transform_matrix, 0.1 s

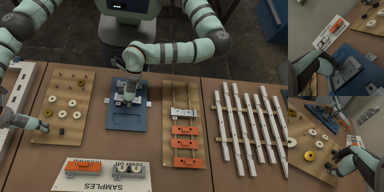R 673 -260 47, -1 1 -100, 18 98 1, 25, tips 13 20 105, 20 58 105, 5 58 105. L 542 40 45, 2 -2 -100, -100 -1 -2, 0, tips 12 -33 105, 21 -42 106, 5 -43 106. Camera 816 52 677, -44 8 -90, -5 99 11
right matrix: -0.983 0.182 -0.009 0.673 0.182 0.983 0.007 -0.260 0.010 0.006 -1.000 0.047; gripper: 0.025; thumb: 0.013 0.020 0.105; index: 0.020 0.058 0.105; middle: 0.005 0.058 0.105
left matrix: 0.012 -1.000 0.016 0.542 -1.000 -0.012 -0.024 0.040 0.024 -0.016 -1.000 0.045; gripper: 0.000; thumb: 0.012 -0.033 0.105; index: 0.021 -0.042 0.106; middle: 0.005 -0.043 0.106

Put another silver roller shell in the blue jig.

right matrix: -0.983 0.183 -0.008 0.673 0.183 0.983 0.004 -0.260 0.008 0.002 -1.000 0.047
left matrix: 0.016 -1.000 0.020 0.542 -1.000 -0.017 -0.023 0.040 0.023 -0.019 -1.000 0.045; thumb: 0.015 -0.053 0.097; index: 0.019 -0.036 0.103; middle: 0.004 -0.034 0.101
